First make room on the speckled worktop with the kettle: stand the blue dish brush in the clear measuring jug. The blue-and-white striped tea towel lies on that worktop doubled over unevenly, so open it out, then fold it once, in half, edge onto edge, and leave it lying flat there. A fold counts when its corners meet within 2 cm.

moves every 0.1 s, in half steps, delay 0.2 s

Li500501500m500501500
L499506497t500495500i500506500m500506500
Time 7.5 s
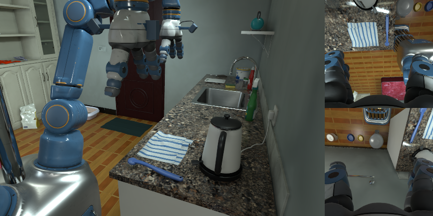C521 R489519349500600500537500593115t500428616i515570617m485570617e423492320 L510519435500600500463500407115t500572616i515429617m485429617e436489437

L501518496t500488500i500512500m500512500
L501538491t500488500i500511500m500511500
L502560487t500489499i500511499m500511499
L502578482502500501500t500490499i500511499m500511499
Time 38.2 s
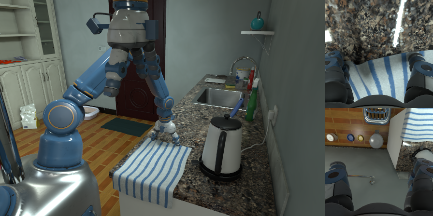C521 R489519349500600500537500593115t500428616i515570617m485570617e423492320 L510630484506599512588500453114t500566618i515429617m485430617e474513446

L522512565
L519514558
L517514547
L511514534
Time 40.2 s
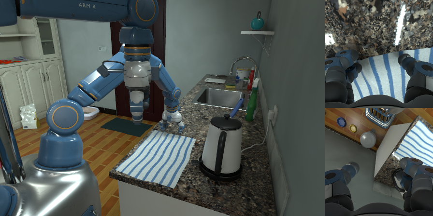C521 R488543368500600499494500600070t500453616i515545617m485545617e427493323 L518626505505599513588502453069t500546616i515455618m485455618e476521454

R498568557500462500500t500511497i500491498m500491498 L501496496496496502500t500498500i500502500m500502500
R498568557500462500500t500504500i500496500m500496500 L501498496496496502500t500497499i500502499m500502499
R497568555500464500500t500507498i500494499m500494499 L502498494496498502500t500492498i500507499m500507499
R497568555500464500500t500500501i500500501m500500501 L500498493496498502500t500498500i500502500m500502500
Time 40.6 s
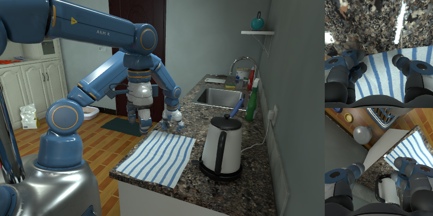C521 R488559382500600499463501593049t500464615i515535617m485535617e433497328 L518624504504599512589501454047t500535616i515466617m485466617e476520453

R497568555500462500500t500505499i500496499m500496499 L498498492496496502500t500497500i500503500m500503500
R497568555501462498500t500498501i500501501m500501501 L499498494496496499500t500502501i500500501m500499501
R498568557501462498500 L499498494496496499500
R497568555500464500500 L500498493496496502500
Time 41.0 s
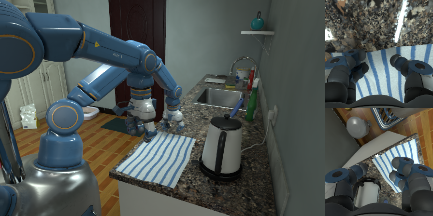C521 R487575394500600499438501579040t500469615i515531617m485531617e441503335 L518624502503600509590502456040t500532615i515469617m485469617e477521453

R497566555500464500500 L503500492496496502500
R500566555500464500500 L502500494496496502500
R498570549500466500500 L499498494496496502500
R497574544501470498500 L499498494496496502500
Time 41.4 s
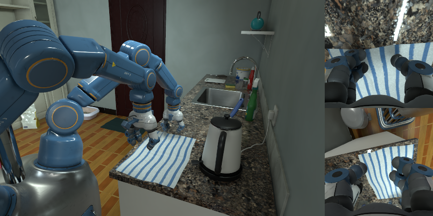C521 R487588405500600499421501561041t500467616i515531618m485531618e449511344 L519623501502600506591501458042t500533616i515469618m485468618e477521453

R499576531503478499500 L500498493494496501500
R499578519502486501500 L500498493
R499574509500494500500 L499498494497498501500
R498564503 L499500494496498502500
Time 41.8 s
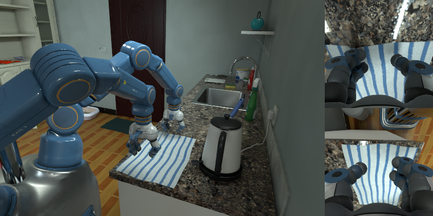C521 R487606416500600499408500539042t500467616i515532618m485532618e454521353 L519623500500600503592501461042t500533616i515469618m485468618e477521453

R500546500 L501500496
R500530500 L501500498499498502500
R500512500 L501498498500498500500
hold
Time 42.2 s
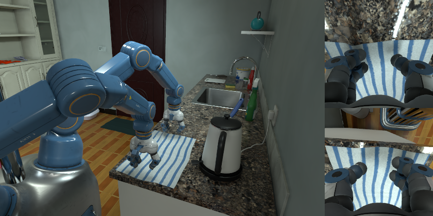C521 R487620417500600499407500536042t500467616i515532618m485532618e457528356 L519623499499600501593501463042t500533616i515469618m485468618e477522453

hold
hold
R500506500 L497504501
R497512501 L497510501
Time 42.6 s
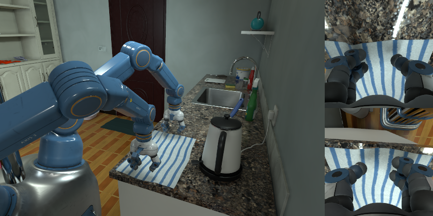C521 R487621417500600499407500537042t500467616i515532618m485532618e458529357 L519623498499600501593501464042t500533616i515469618m485468618e477522453

R496520502 L497518501498500499500
R496526502 L497522501
R499530502 L496524499499502497500
R497528501 L497524498
